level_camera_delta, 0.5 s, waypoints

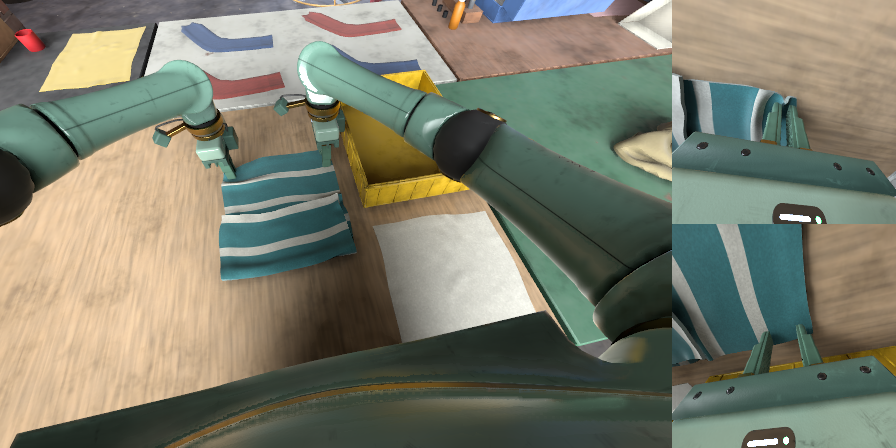R -28 468 460, -1 100 -1, -20 1 98, 34. L -254 473 414, 0 100 -1, -20 1 98, 9. Base. Camera 1288, 0 87 49, 100 0 0

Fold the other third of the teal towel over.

R500504502500500500500 L500504499500500500496 B500500500
